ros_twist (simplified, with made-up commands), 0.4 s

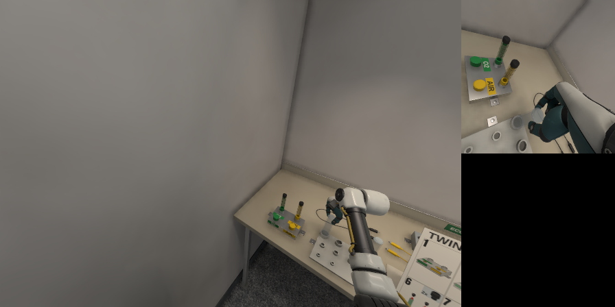R 634 -345 127, 0 0 -100, 99 15 0, 13, tips 15 25 124, 15 63 125, 7 44 69, -10 40 60, -21 40 55. Base. Camera 83 8 719, 86 12 -49, 14 -99 0

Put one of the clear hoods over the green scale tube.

twist: {linear: {x: 0.000, y: 0.002, z: 0.020}, angular: {x: 0.00, y: 0.00, z: 0.00}}
gripper: {position: 0.000}
thumb: {thumb_x: 0.000, thumb_y: 0.000, thumb_z: 0.000}
index: {index_x: 0.000, index_y: 0.000, index_z: 0.000}
middle: {middle_x: 0.000, middle_y: 0.000, middle_z: -0.008}
ring: {ring_x: 0.000, ring_y: 0.002, ring_z: -0.004}
little: {little_x: -0.003, little_y: 0.003, little_z: -0.007}
cmd_vel: {linear: {x: 0.000, y: 0.000}, angular: {z: 0.000}}
